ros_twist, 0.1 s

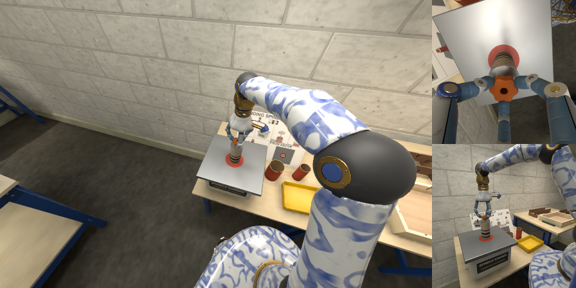R 374 380 336, 0 -1 -100, -92 40 0, 34, tips 0 -25 145, 22 13 145, -22 12 145. Base. Camera 0 200 810, 49 40 -78, 63 -78 0

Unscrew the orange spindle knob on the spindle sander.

twist: {linear: {x: 0.000, y: 0.000, z: 0.000}, angular: {x: 0.03, y: 0.03, z: 1.99}}
gripper: {position: 0.020}
thumb: {thumb_x: 0.000, thumb_y: 0.000, thumb_z: 0.000}
index: {index_x: 0.000, index_y: 0.000, index_z: 0.000}
middle: {middle_x: 0.000, middle_y: 0.000, middle_z: 0.000}
cmd_vel: {linear: {x: 0.000, y: 0.000}, angular: {z: 0.00}}
